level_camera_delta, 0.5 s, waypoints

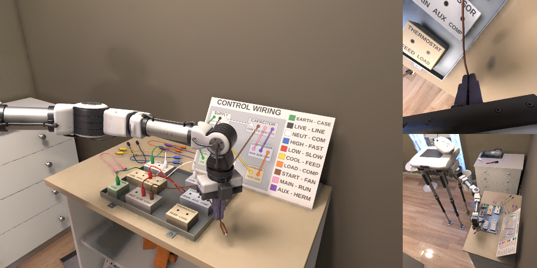R 50 494 612, 0 100 0, 94 0 35, 2. Base. Camera 560, 0 39 92, 100 -1 0

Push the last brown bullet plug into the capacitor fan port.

R510547486500442499499 B500500500
